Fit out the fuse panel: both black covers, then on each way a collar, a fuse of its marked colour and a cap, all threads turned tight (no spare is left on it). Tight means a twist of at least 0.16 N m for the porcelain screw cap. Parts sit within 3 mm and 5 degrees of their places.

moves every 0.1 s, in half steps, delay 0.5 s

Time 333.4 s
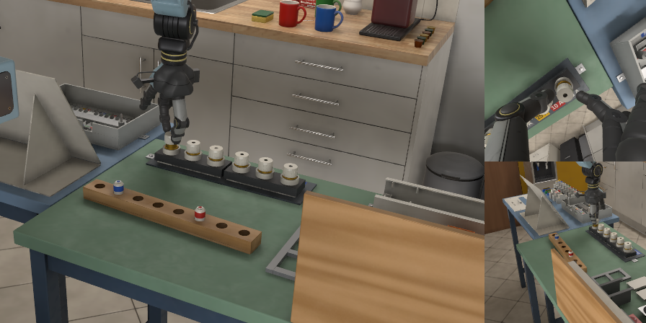C525 R468663637496600506443493582039t500468675i530625657m500531678r470619662e455510555

R500504503500406500500
R500504503500408500500
R497506503500408500500t500501501m500498500
R499504501500416500500t500504501m500495500
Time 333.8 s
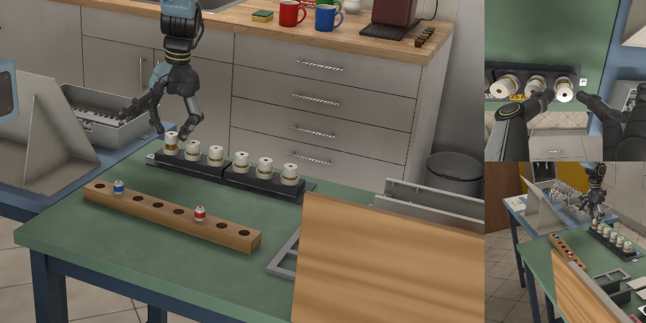C525 R468664637493600502404493526039t500468675i530625657m500531678r470619662e464516551

R500504500500430500500t500508500
R501502501500458500500t500505500m500495500
R500502500t500505500m500495500
Rt500502499m500496499
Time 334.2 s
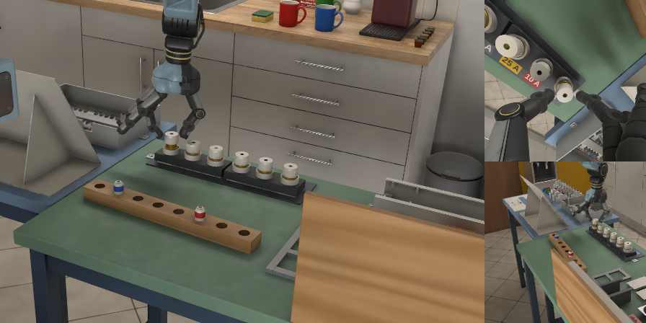C525 R468664638493600497409493460039t500468675i530625657m500530678r470619662e467523550

Rt500506498i500495505m500489496r500503498
R500500500500504500500t500510496i500493506m500483494r500499501
R500500500500528500500t500511496i500493506m500483494r500495504
R500500500500556500500t500512496i500492506m500482494r500491506
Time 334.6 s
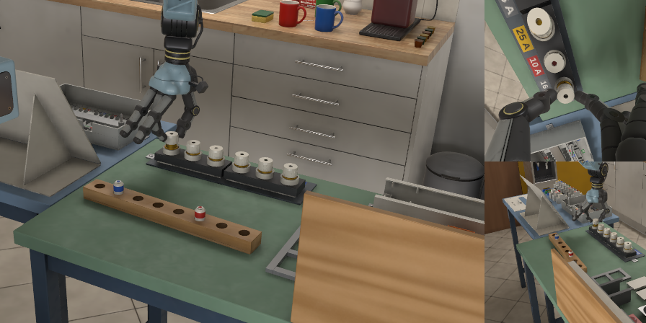C525 R468665638495600494428492431030t500473676i530625657m500526678r470619662e468526550

R500500497500578500500i500492506r500492506e486474506
R500500497500588500500i500492506r500493505
R500500497500594500500i500492505r500492505
R500500497500594500500i500492505r500495503
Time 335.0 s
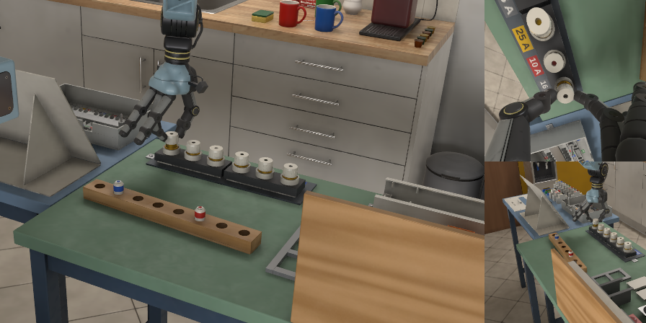C525 R468665638494600495422492437028t500474675i530619662m500525678r470618663e468525550

R500500497500594500500i500493504r500497502
R499500496500594500500i500493504r500496502
R497500497500594500500
R497500497500596500500i500495502r500498501
